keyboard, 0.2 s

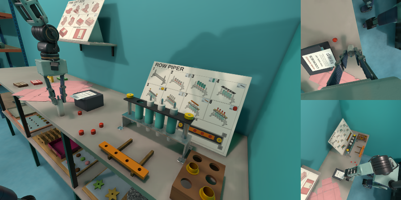R -411 275 584, 0 100 0, -56 0 -83, 26. Base. Camera 1165, 3 39 92, 100 -8 0

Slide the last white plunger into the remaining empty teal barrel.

> d5 r18 s1 x11
